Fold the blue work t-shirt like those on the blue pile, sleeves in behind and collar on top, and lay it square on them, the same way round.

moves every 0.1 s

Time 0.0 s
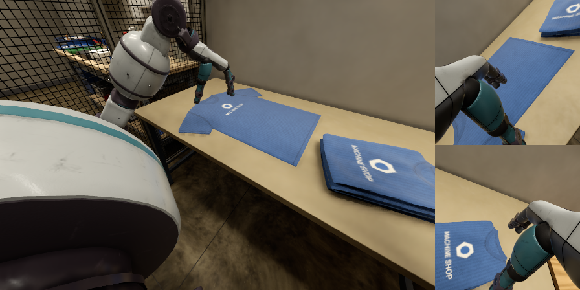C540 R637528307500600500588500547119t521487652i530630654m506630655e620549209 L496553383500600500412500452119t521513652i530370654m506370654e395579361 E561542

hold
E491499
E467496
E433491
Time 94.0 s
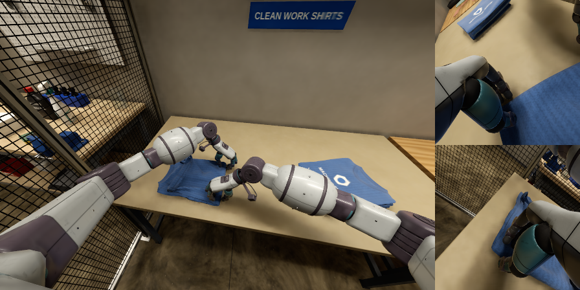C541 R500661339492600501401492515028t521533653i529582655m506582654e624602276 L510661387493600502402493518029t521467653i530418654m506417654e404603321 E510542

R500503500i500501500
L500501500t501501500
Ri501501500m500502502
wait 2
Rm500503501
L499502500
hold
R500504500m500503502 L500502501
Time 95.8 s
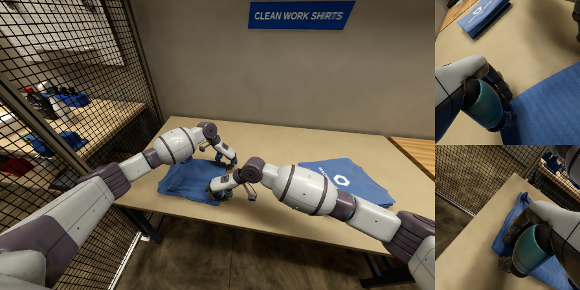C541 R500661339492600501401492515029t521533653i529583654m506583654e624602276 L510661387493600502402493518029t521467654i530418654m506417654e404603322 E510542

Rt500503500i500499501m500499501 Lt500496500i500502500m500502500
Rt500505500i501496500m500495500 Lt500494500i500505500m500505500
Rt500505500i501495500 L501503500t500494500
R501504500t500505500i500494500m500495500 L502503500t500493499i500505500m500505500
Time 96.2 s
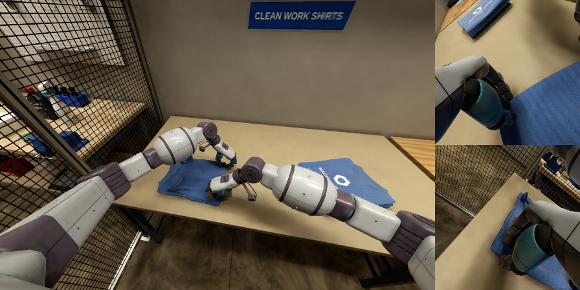C541 R500661339492600501401492515020t521538653i530579655m506579654e624602276 L510661387493600502402493518021t521464654i530422655m506422654e405603322 E510542

Rt500504500i500495500m500495500 L503503500t500498499i500505500m500505500
Rt500504500i500495500 L503503500i500505500m500505500
R503504500t500504500i500494500m500496500 L503503500i500505500m500505500
Rt500505500i500494500m500496501 L503503500i500506500m500505500
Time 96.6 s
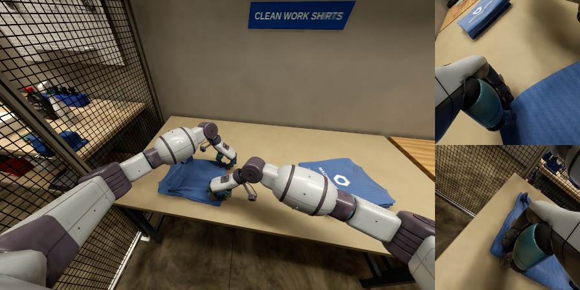C541 R500661339492600501401492515013t522541654i530575655m506575654e624602276 L511661387493600502402493518017t521464653i530427655m506427655e405604322 E510542

Rt500505499i500493499m500496500 L503503500t501498500i500506500m500505500
Rt500506499i500492499m501500500 L503503500i500507500m500505500
R502504500t500506499i500493499m500501499 Li500507500m500505500
Rt500505500i500497500m500501500 L502503500i500508499m500506500
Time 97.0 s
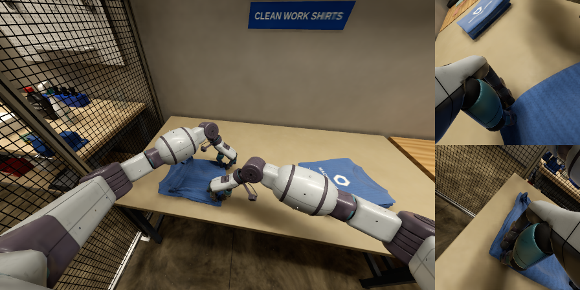C541 R500661339492600501401492515006t522545654i530569656m506574654e624602276 L512661387493600502402493518012t521466654i530434656m506433655e406604322 E510542

Rt500505500i500499499 Lm500506499
Rt500506500 Lt500494499m500501499
Rt500507499 Lt500489498i500505498m500501499
Rt500504499i500497499 L500503500t501485497i500507498m500502499
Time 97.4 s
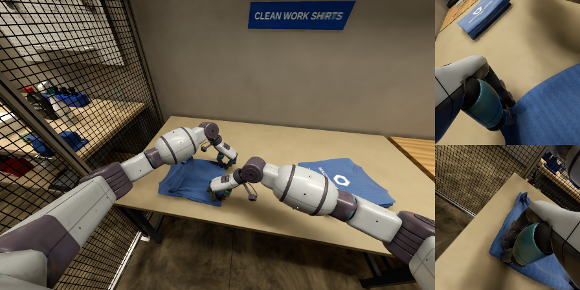C541 R501661339492600501401492515005t521548654i530571655m506575654e624602276 L512661387493600502402493518005t521464654i530441654m506436654e406604322 E510542

Rt500507497i499494498m500498499
Rt501511497i499491498m500497499 Lm500503499
Rt501511496
Rt501511497i500493498 Li499506498
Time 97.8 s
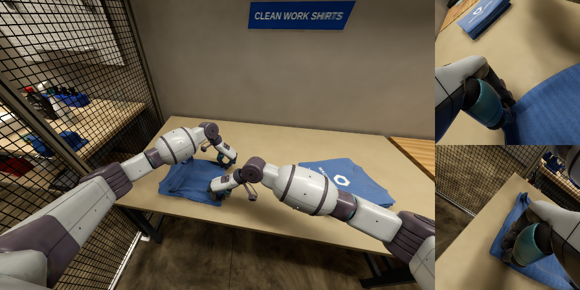C541 R501661339492600501401492515002t521549654i530568655m506574654e624602276 L512661387493600502402493518003t522462654i531439654m506438654e406604322 E510542

hold
Lt501488497
hold
Rm500498499
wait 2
Rm500498500
Rt501511497i500492497 Lm500503499
R501503500t502520493i499486495m500495499 L500502500t502479494i499512495m501506497
R500501500t504531487i499479491m501491496 L500500500t503468488i498519491m501509495
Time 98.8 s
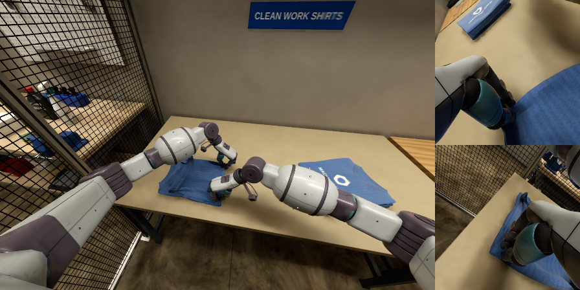C541 R501661339492600501401492515000t521550654i530568655m506572654e625601276 L512661386493600502402493518001t522461654i530440654m506439654e406604322 E510542

R500498500t504534484i499477489m501490495 L500496500t504465487i498521490m501510495
R500493500i498476489m501492496 L500492500t504465486
R500490500m500492497 L500489500
R500488500 L500488500t504465486m501509495
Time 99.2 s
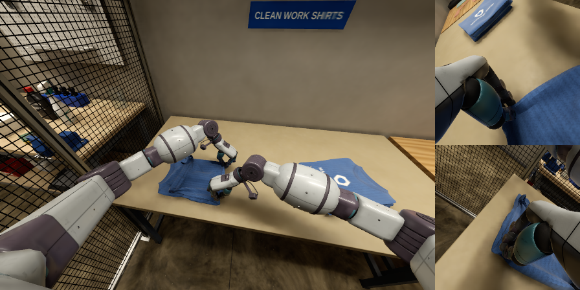C541 R500657338493600501401493515000t520556652i532562653m506571653e625600276 L512657386493600502402493518000t522459653i530439654m506440654e405603322 E510542

R500488500i498483492 L500488500
R500488501500500499500t506527487 L500488500m501510495
R499488500 L500489500499500500500
R499488500 L499489500t504465486
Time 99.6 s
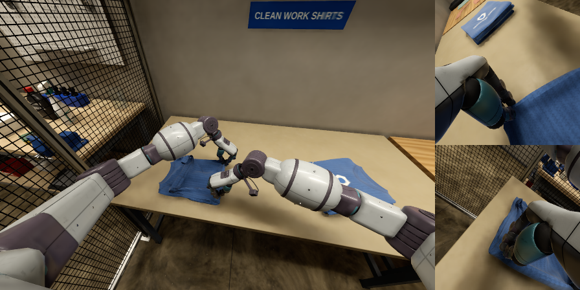C541 R500652339494600501401494515000t519557651i531563654m505571654e625598278 L511652386494600501402493518000t522459653i530439654m504441654e404601323 E510542

R500491500 L499490500
R500494500 L500493500
L500497500
R500499500
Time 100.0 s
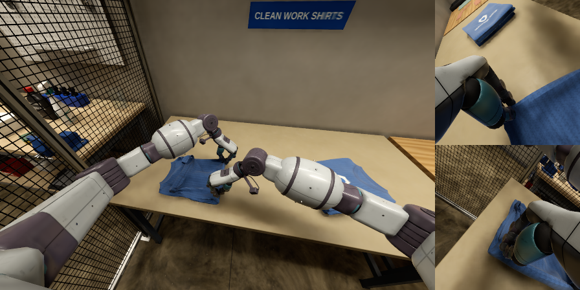C541 R500650339494600501401494515000t519557651i531563654m505571654e625597278 L511650386494600501402493518000t522459653i530439654m504441654e404600323 E510542

hold
L500501500
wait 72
R500498500 L500498500
R499496500 L500496500
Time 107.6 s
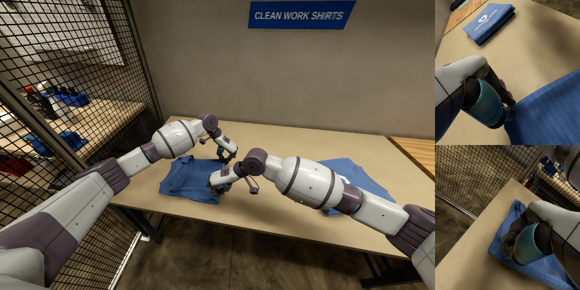C541 R500649339494600501401494515000t519557651i531563654m505571654e626597278 L511650386494600501402494518000t522459653i530439654m504441654e404600323 E510542

R499491500 L499491500
R499488500500500499500 L498488500
R499485500 L498485501500500499500
R498485500 L499485500
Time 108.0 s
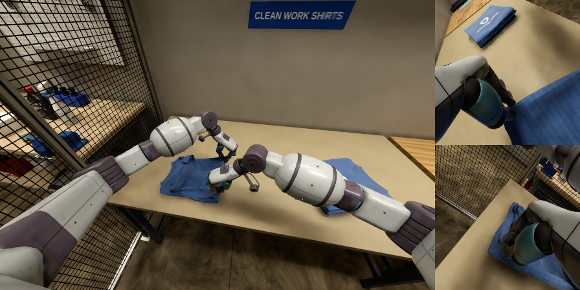C541 R500645339495600501401494515000t519557651i531563654m505571654e626595280 L511645386494600501402494518000t522459653i530439654m504441654e403598324 E510542

R498484500500500499500 L499485500
R499483500e500489507 L498484501500500499500
R499483500 L498484501
R498484500 L498484500
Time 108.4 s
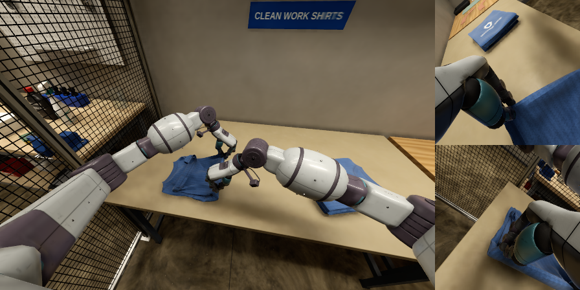C541 R499638339495600501401495515000t519557651i531563654m505571654e626592282 L510639387495600501402495518000t522459653i530439654m504441654e402596325 E510542

R498486500500500499500 L499486500499500499500
R499487500 L499486501
R499490500 L499490501
R499493500 L499494500e497495502
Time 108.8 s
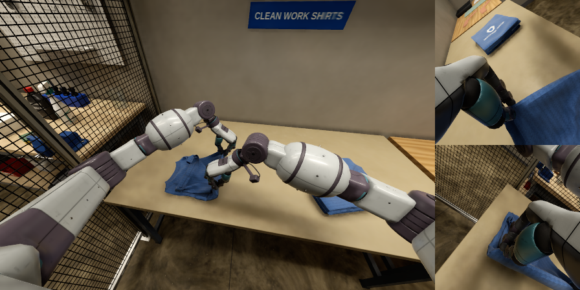C541 R499633339496600501401496515000t519557651i531563654m505571654e626590284 L510633387496600500402496518000t522459653i530439654m504441654e401595325 E510542

hold
hold
hold
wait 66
R501501500500500501500 L501500500
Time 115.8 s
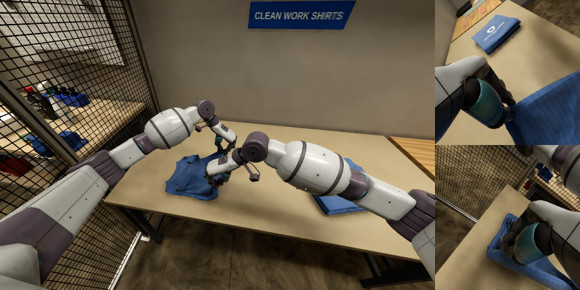C541 R499632339496600501401496515000t518558651i531563654m505571654e625589284 L509633387496600500402496518000t522459653i530439654m504441654e401594326 E510542

R503503500500500503500 L502500500
R505505500501500506500 L504500499500500501500
R507507500501500509500 L506500499
R510511500501500511500 L507500499501501502500
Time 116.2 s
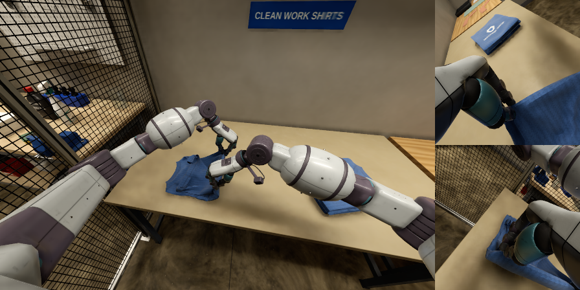C541 R500634339489599502402488515000t518558651i531563654m505571654e628592279 L511633386496600500402496518000t522459653i530439654m504441654e402593326 E510542

R511513500502501514500 L508501499
R511514500502501515500 L509501498501500502500
R511514500502501515500t507526488 L509501498500500502500
R511514501503501515500 L508500499500500502500
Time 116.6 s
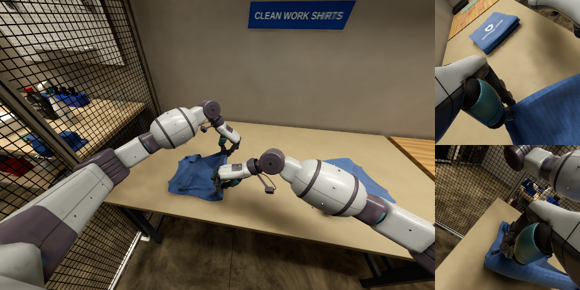C541 R504639339469595505406468515000t517560650i531563654m506569653e633599266 L514633386493600501402493518000t522459653i530439654m504441654e405593328 E510542

R512516500502501515500i498482491e506517469 L507501499500500502500
R511516500502500515500i498481491 L508501498501500502500
R511515501502501514500 L509500499501500502500
R510516500502501514500t510524489m501492496 L509501499500500502500
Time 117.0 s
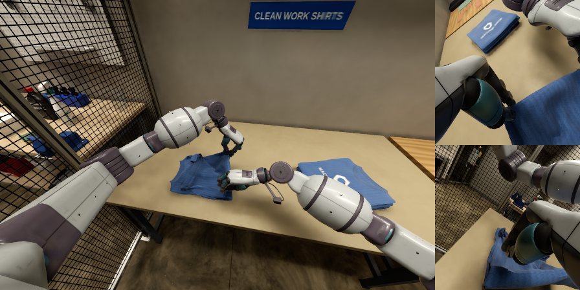C541 R508645339450586508415449514000t515560650i527564654m505570654e635608254 L517634386490599502402490518000t522459653i530439654m504441654e408593329 E510542

R510515500503501514500 L508501499500500502500
R509514500502501513500 L507501499501500502500
R508511500501501511500 L506500499
R505507500501500508500 L504499499500500501500
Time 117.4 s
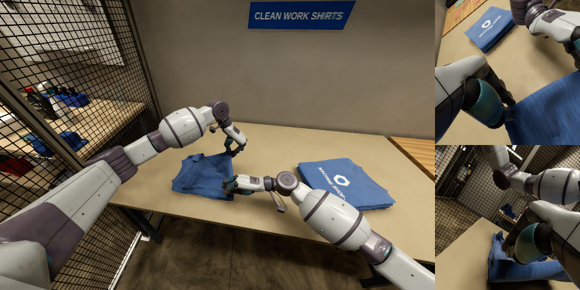C541 R511650340435575512426434514000t515560650i527564654m505570654e630619243 L520634385487599503403487518000t522459653i530439654m504441654e411592330 E510542

R502505500501500504500 L502500499
L501501500
R500501501500500501500
hold
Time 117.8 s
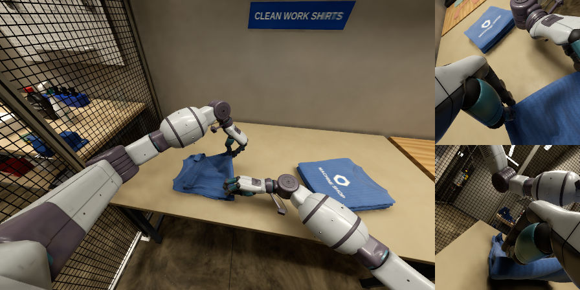C541 R512651340432572512429431513000t515560650i527564654m505570654e629621241 L521634385487599503403486518000t522459653i530439654m504441654e412592330 E510542

R500501499500500500500
hold
R500500500t510521490i502482492m501494497
Rt508501498i502497497m501504499
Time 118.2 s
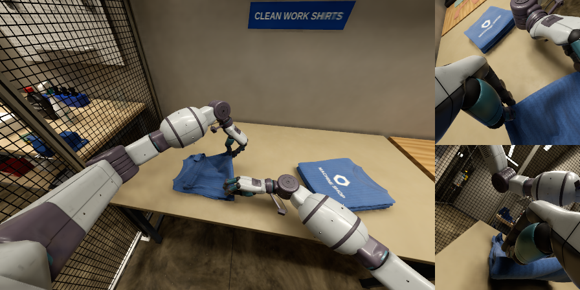C541 R512651340432572512429431513000t515560650i527564654m505570654e629621240 L521634385487599503403486518000t522459653i530439654m504441654e412592331 E510542

Rt505474503i502520501m500513500
Rt503461504i501530501m500520501
Rt504466504i501526502m500518502
Rt502481500i500515500m500514501
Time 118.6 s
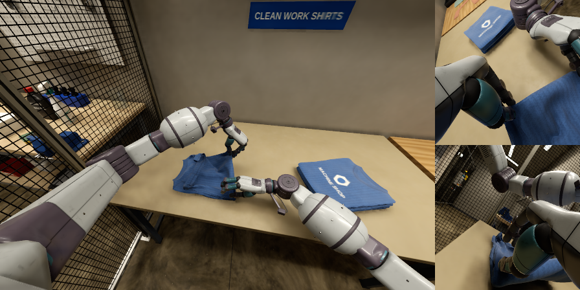C541 R512651340432572512429431513043t520527654i530590655m505589654e629621240 L521634385487599503403486518000t522459653i530439654m504441654e412592330 E510542

hold
Ri500503500
hold
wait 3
R501500499
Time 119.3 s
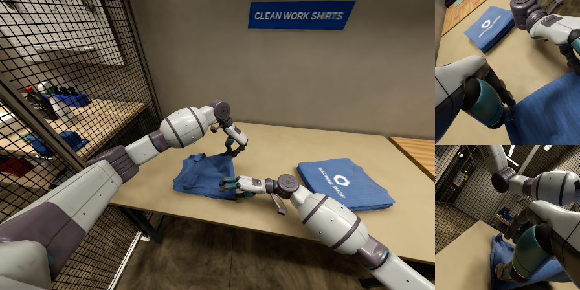C541 R512651340432572512429431513056t521520653i530596655m505597655e629621240 L521634385487599503403486518000t522459653i530439654m504441654e412592330 E510542

R504500499
R507500499e505496498
R509500499
R509500498
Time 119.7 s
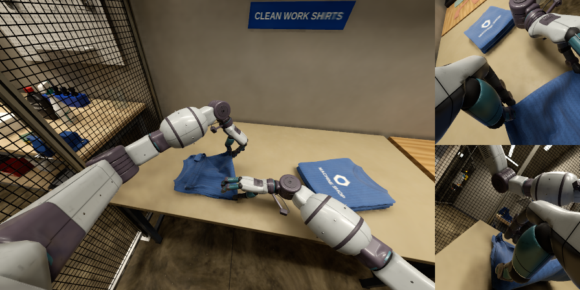C541 R514651339432572512429431513056t521520653i530596655m505597655e630620240 L521634385487599503403486518000t522459653i530439654m504441654e412592330 E510542

R508500498t500499501
R508500498
R508500499
R507500499t501499500
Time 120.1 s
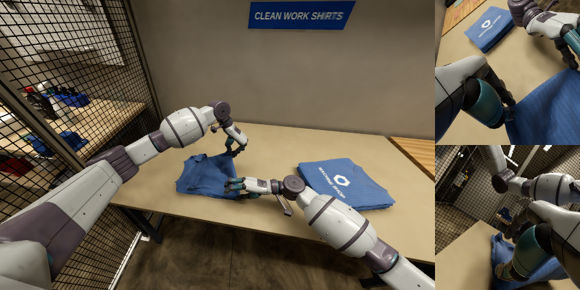C541 R517651338432572512429431513056t521520654i530596655m505597655e631620238 L521634385487599503403487518000t522459653i530439654m504441654e412592330 E510542

hold
hold
R500500500
Rt500501500
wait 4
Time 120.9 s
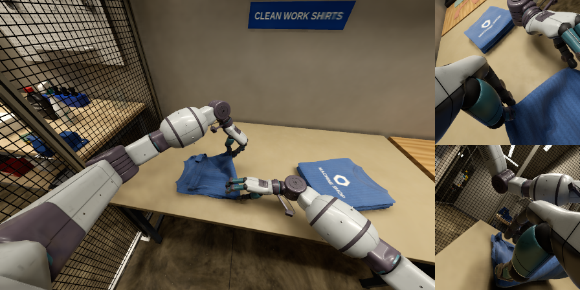C541 R519651338432572512429431513056t522520654i530596655m505597655e632619237 L521634385487599503403486518000t522459653i530439654m504441654e412592330 E510542

R502500500t500501500i500499500m500499500
R504500500t500505500i500495500m500495500
R507500500
R510500500t500505500i500495500m500495500
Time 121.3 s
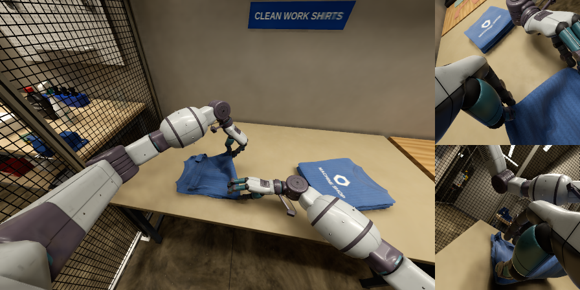C541 R521651338432572512429431513048t522524654i530592655m505592655e632619237 L521634385487599503403486518000t522459653i530439654m504441654e412592330 E510542

R513501501t500503499m500499499
R513501502t500511498i500493499m500496499e505496498
R512501504t499500500i500499500m501500500e504496500
R510501506t500505499i500496499m500498500e502498502
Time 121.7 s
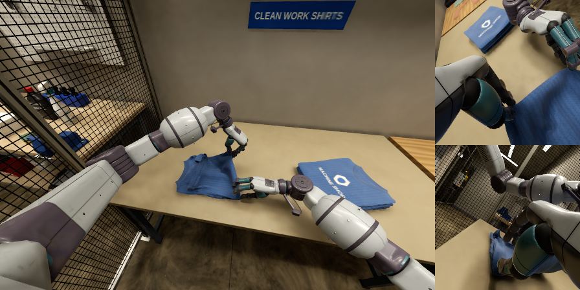C541 R526651339432572512429431513039t522529653i530587654m506590654e634618236 L521634385487599503403486518000t522459653i530439654m504441654e411592330 E510542

R508502509t500496501i500503501m500500501e499500504
R506504510i500502500e497501505
R506505512e496501507
R506507513
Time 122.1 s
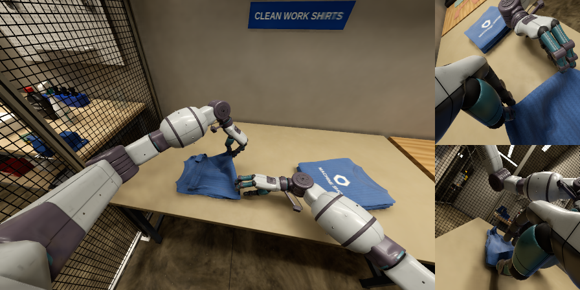C541 R529653344432572512429431513042t522527653i530589654m506589655e633618238 L521634385487599503403486518000t522459653i530439654m504441654e412592331 E510542

R506508512
R504507512
R502506509
R500505507
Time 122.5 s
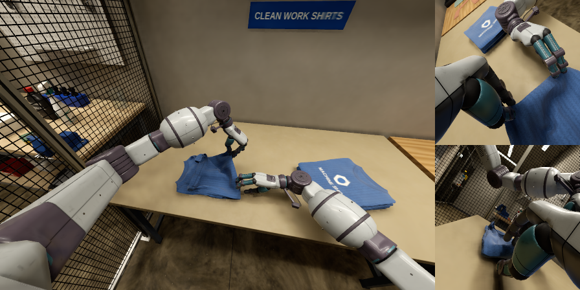C541 R530656348432572512429430513042t522527653i530589654m506589655e630620241 L521634385487599503403486518000t522459653i530439654m504441654e411592330 E510542

R496503506
R491502505
R487502504
R486502504
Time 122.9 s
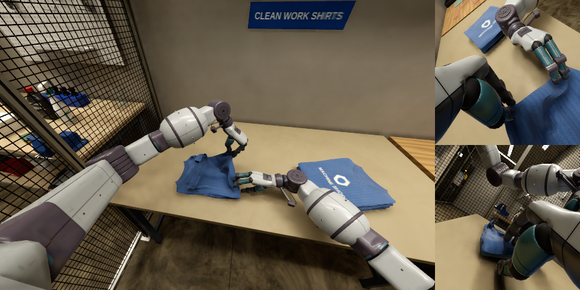C541 R526657350432572512429431513042t522527653i530589654m506589655e628621243 L521634385487599503403486518000t522459653i530439654m504441654e412592330 E510542

R488501502
R489500499e499500502
R490499496
R492500494
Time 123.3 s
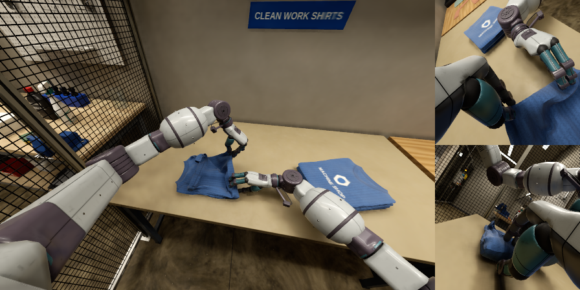C541 R522657350432572512429431513042t522527653i530589654m506589655e626622245 L521634385487599503403486518000t522459653i530439654m504441654e411592330 E510542

R494500494
R496500496
R498500498
hold
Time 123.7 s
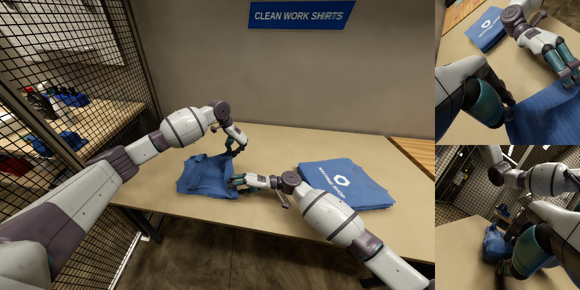C541 R520657348432572512429431513042t522527653i530589654m506589655e626622244 L521634385487599503403486518000t522459653i530439654m504441654e412592330 E510542

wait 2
Rt500504500i500497500m500496500
Rt500506500i500496500m500494500
Ri500496500m500494500
R499500500t500505500i500496500m500494500
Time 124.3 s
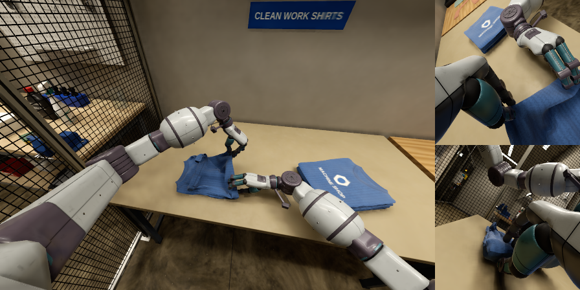C541 R520657348432572512429431513032t522532653i530585654m506584655e626622244 L521634385487599503403486518000t522459653i530439654m504441654e412592330 E510542

Rt500504500i500496500m500494500
Rt500504500i500496500m500494500
Rt499504500i500496501m500494500
R499500501t499505499i500496500m500494499
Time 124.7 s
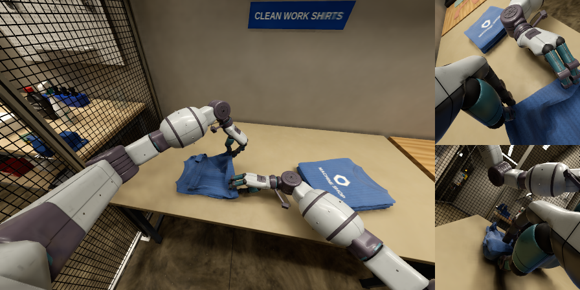C541 R520657348432572512429431513022t522536653i530581655m506577655e626622244 L521634385487599503403486518000t522459653i530439654m504441654e412592330 E510542

Rt500505500i500494500m500494500
Rt500505500i500493500m500494500
Rm500494500
Rt500505500i500493500m500493500
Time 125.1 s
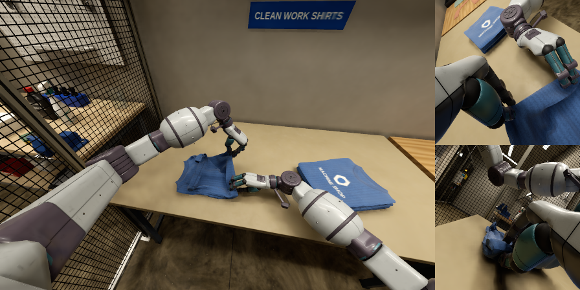C541 R520657348432572512429431513011t521540654i530574655m506570655e626622244 L521634385487599503403486518000t522459653i530439654m504441654e412592330 E510542

Rt500506499i500493499m500493499
Rt500507499i500492499m500493499
Rt500503499i500492499m500493499
Rt500504499i500495499m500497499
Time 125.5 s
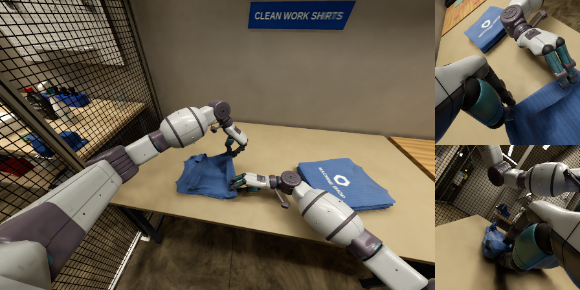C541 R520657348432572512429431513007t521540654i530569656m505566656e626622244 L521634385487599503403486518000t522459653i530439655m504441654e412592330 E510542

Rt502518495i499489496m501493496
Rt503531490i499482492m501490494
Rt505539484i499477489m502486492
Rm502486493
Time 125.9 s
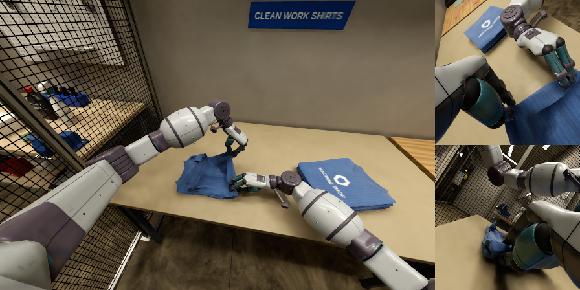C541 R520657348432572512429431513004t521542654i529567655m507565656e626622244 L521634385487599503403486518000t522459653i530439655m504441654e411592330 E510542

hold
Rt504537485
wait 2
R500499499
R499498498500500499500
R498495496500500498500 L500499500
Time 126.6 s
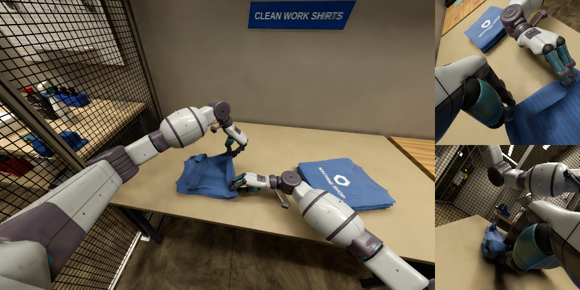C541 R520657348432572512429431513004t521542654i529567655m508566656e626622244 L521634385487599503403486518000t522459653i530439655m504441654e411592330 E510542

R496491495500500497500
R495486493499500496500 L499498500
R494483492499501494500 L499497501
R492478491499500493500e517477509 L498496501
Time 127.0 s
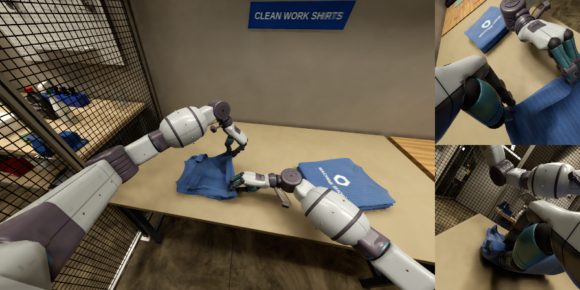C541 R518652345437577512425436514004t521542654i529567655m508566656e631618245 L520633385487599503403486518000t522459653i530439655m504441654e411592330 E510542

R491474491498500492500 L498495501
R490470493498500491500 L497493501
R489468494498500490500 L497490501500500499500
R487466496498500490500 L496487501
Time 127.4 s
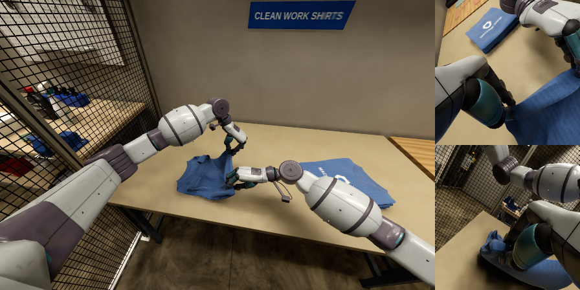C541 R514640342447585510417447516004t521542654i529566655m508565656e637606251 L519631386487599503403487518000t522459653i530439654m504441654e410591331 E510542

R486465497498500490500 L495485501500500499500
R485466498498499490500e503470530 L495483501500500499500
R486467500498499490500 L495482501500500498500
R488469500498500491500 L495481501499500498500
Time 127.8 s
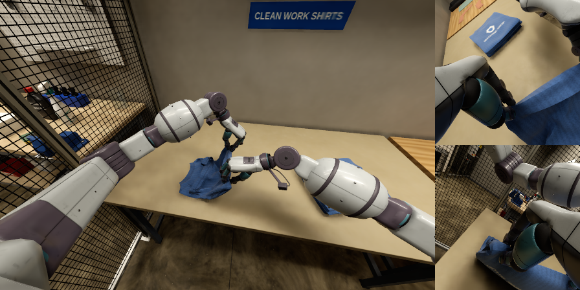C541 R509626342461592508410460517004t521542654i529566655m508565656e639594263 L517624386489599503402489518000t522459653i530439654m504441654e408589331 E510542

R490471500499500492500 L494482501499500498500
R491471500499500493500 L494480501
R491472499499499494500 L495479501500500499500
R491474499499499494500 L495478501500500498500e494490503
